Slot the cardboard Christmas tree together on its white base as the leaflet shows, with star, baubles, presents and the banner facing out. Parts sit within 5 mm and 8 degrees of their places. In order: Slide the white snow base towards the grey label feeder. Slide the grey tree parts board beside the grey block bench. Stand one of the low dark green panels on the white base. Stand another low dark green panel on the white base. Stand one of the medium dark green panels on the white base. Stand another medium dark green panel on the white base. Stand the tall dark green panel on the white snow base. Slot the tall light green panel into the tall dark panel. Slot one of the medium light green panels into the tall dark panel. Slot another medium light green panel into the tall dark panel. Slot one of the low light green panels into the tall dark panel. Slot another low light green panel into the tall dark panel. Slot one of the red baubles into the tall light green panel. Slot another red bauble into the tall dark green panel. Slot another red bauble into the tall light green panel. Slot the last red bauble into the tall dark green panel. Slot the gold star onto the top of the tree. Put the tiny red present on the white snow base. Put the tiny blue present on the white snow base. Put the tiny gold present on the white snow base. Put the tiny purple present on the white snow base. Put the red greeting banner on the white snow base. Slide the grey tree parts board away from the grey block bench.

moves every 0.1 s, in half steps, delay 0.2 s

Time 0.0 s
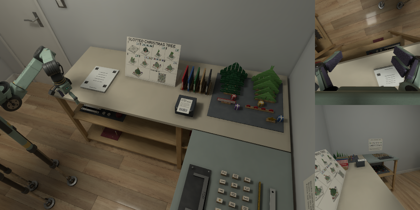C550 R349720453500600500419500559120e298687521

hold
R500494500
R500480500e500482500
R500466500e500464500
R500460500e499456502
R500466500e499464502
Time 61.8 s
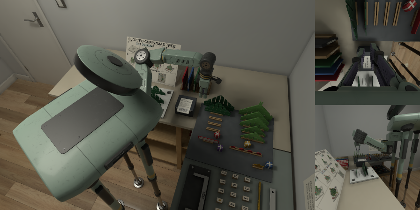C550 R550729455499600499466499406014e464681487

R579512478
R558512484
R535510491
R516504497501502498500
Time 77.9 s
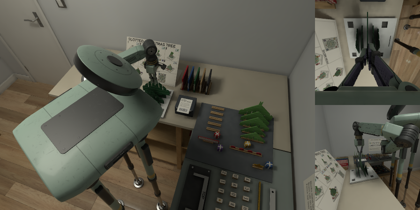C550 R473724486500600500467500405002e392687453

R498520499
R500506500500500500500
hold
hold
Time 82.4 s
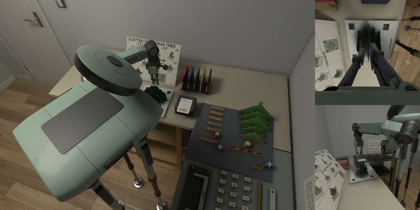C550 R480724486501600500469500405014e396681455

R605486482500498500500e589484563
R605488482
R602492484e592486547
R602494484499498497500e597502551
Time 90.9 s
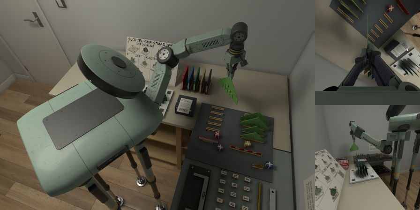C550 R580691456504600499405504468002e498669471

hold
hold
B499500504
B495499515
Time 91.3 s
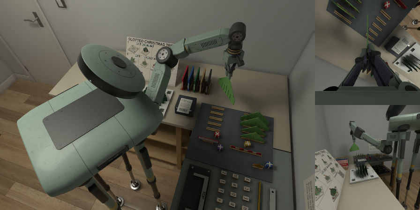C550 R579691456503600499403503474002e497670472

R500500500 B489498531
B483497546
B479496557
B476495565
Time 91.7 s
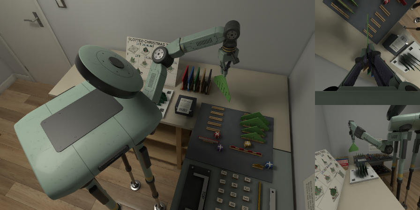C550 R569691465503600499406503467002e486670474

R500498500500502500500 B476495567
B477495566
B479495559
B482496551
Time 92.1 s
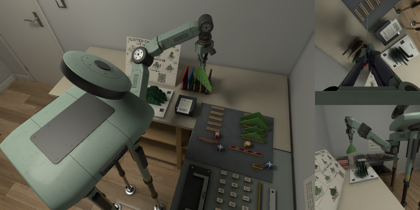C550 R544691482504600500412503452002e464670476

R501500498 B487497536
B492499521
hold
hold
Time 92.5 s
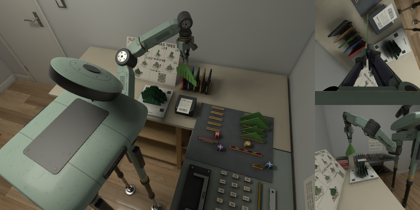C550 R522691491504600500420503440002e442670475

hold
hold
hold
hold
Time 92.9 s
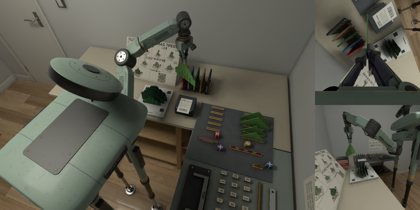C550 R522691491503600500420503440002e441670475

hold
R498498499500506500500
R496498499500512500500
R485498499501520498500
R471498499501526498500
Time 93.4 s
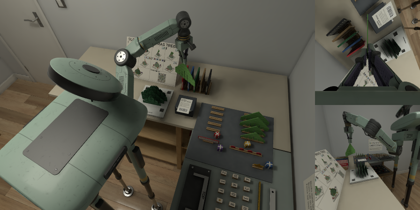C550 R522691491503600500418503442002e440670475

R453498497500532500500
R437500494501534503500
R420502492501536503500
R410504493499536504500e420510492
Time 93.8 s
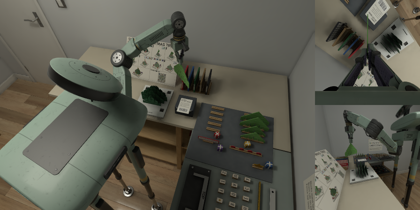C550 R514691491504600500408504460002e435672476

R403506493499536504500e413500482
R401506492499536504500e410498472
R404508491498536506500e416498468
R408508492498536506500e423500466
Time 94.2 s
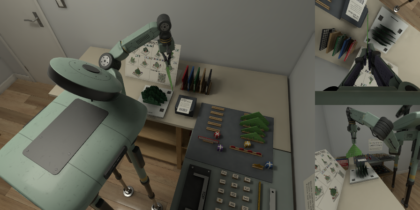C550 R492692489503600500401503489002e413674473

R418508494499536504500e430502468
R430508496499536502500e440506472
R449508496499532502500e457506477
R467508497499528502500e473508487
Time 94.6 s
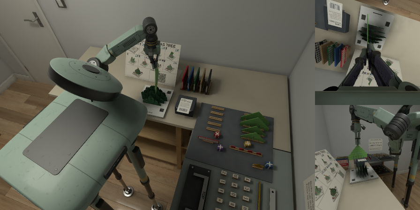C550 R475694487501600500401501516002e398675466

R484504499499520502500e487504494
R494502500500514500500e494502498
hold
hold
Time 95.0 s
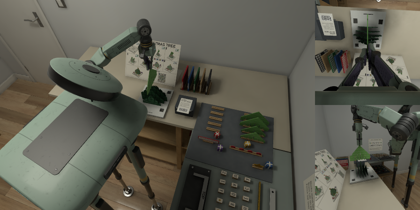C550 R470695487500600499405500530002e394676464

hold
R500504500
R500510500
R500520500
R500526500e489498490
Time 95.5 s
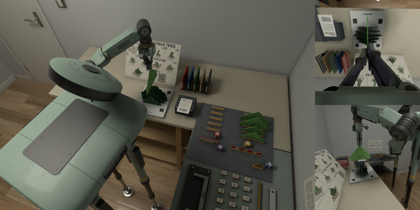C550 R470695487500600500405500532002e394676464

R500532500e484488480
R500538500e484496486
R500540500e486510497
R500540500
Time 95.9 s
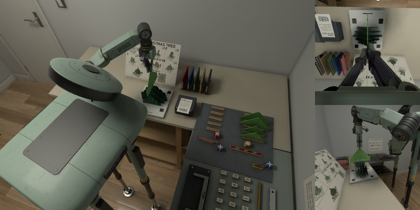C550 R470700487500600500405500532002e392676462

R500540500
R500538500
R500524500
hold
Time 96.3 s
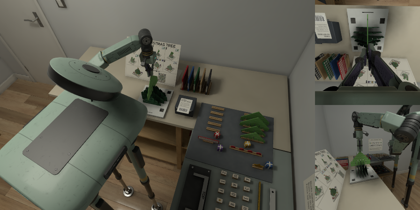C550 R470709487500600500405500532002e389679462

hold
hold
R500502500
R500506500
R500510500
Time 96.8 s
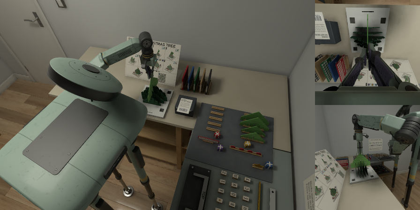C550 R470712487500600500405500532002e388681463

R500510500
R500510500
R500510500
R500512500
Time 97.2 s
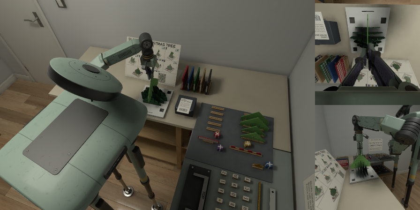C550 R470714487500600500405500532002e388682463

R500512500
R500510500
R500510500
R500510500
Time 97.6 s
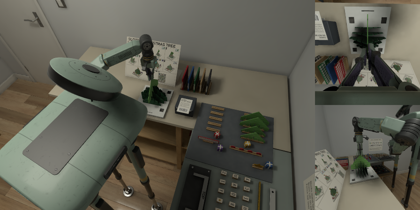C550 R470717487500600500405500532002e388683463

R500510500
R500510500
R500512500
R500512500
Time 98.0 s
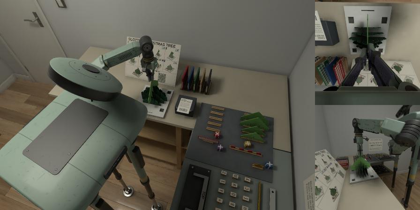C550 R470718487500600500405500532002e387684464

R500510500
R500510500
R500510500
R500512500
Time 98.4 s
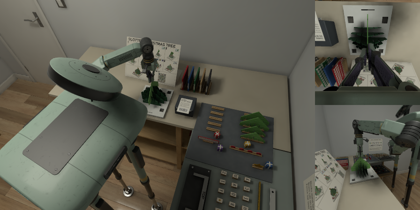C550 R470721487500600500405500532002e387686464

R500510500
R500510500
R500510500
R500512500
